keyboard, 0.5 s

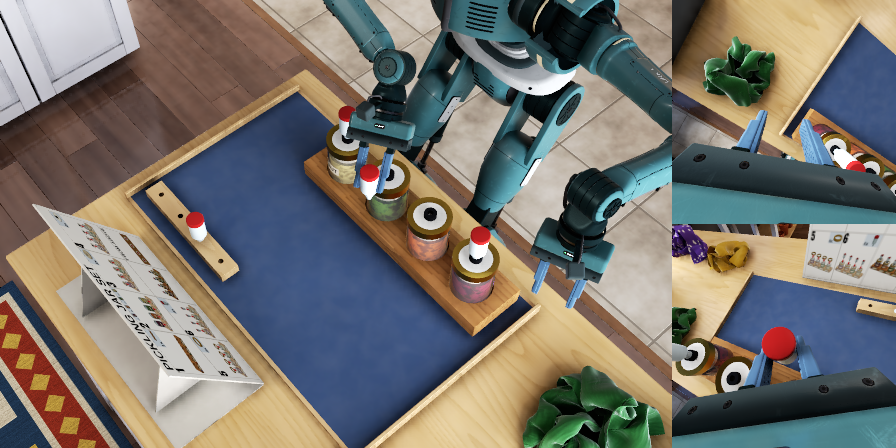R 29 1275 920, -22 71 -67, -95 0 31, 31. L 319 1236 674, -13 97 -23, -87 0 49, 46. Base. Camera 1497, -2 84 55, 100 2 0

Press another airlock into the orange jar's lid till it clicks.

R> d93 f1 s16 q7 x12
